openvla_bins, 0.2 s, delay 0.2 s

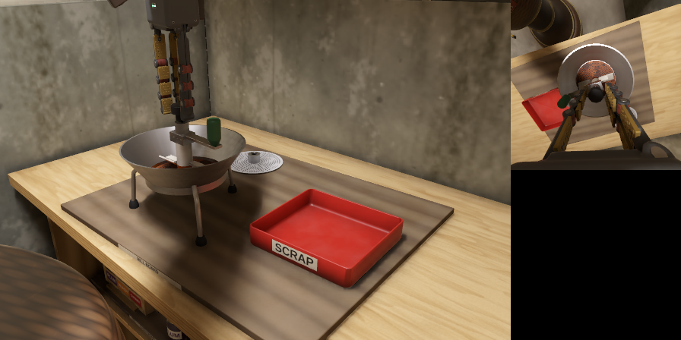R -122 -108 725, 2 91 41, -52 -34 78, 40. Camera 405, -2 -91 -40

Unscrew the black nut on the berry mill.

128 128 128 130 200 161 78
